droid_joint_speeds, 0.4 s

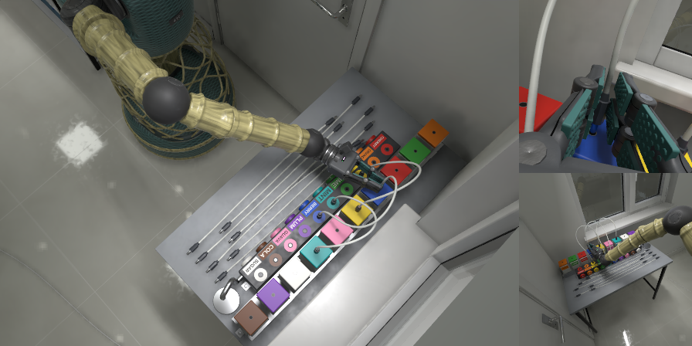R joints 115 11 35 87 -2 55 145, 1048 -13 200, 99 15 1, 15 -99 1, 14. Torso joints 563. Base. Camera 1115 -548 1630, -23 22 -95, 74 67 -2

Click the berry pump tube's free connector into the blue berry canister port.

[-0.07, -0.01, 0.00, -0.04, 0.00, -0.03, 0.00, 1.00, -0.001, 0.000, 0.000, 0.000]
